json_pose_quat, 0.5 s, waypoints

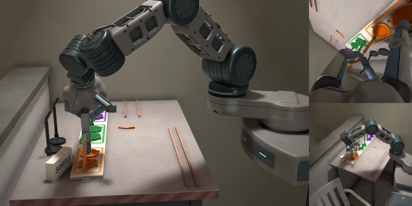R 596 -142 119, -8 -64 -76, 99 -13 0, 5, tips 0 -11 157, 117 0 145, 0 13 157, -109 0 150. Base. Camera 657 936 494, -22 -93 -31, -97 23 0
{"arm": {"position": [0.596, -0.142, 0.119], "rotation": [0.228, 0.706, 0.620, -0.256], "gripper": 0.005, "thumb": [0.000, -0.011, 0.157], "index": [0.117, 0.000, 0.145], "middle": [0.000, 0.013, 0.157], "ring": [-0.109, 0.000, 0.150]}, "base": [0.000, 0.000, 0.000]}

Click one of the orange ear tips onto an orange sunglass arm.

{"arm": {"position": [0.601, -0.136, 0.119], "rotation": [0.230, 0.701, 0.626, -0.254], "gripper": 0.000, "thumb": [0.000, -0.009, 0.156], "index": [0.118, 0.000, 0.143], "middle": [0.000, 0.009, 0.155], "ring": [-0.113, 0.000, 0.147]}}
